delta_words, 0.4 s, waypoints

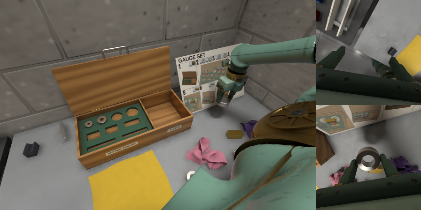R 304 464 506, 0 100 2, 92 -1 39, 57. L -443 329 -39, 0 100 0, 74 0 67, 110. Base. Head -42 45. Camera 609, 0 71 71, 100 0 0

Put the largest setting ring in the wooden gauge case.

R left 166 up 12 near 17 tipnear 1 close 10 L right 0 tipaway 0 B500500500
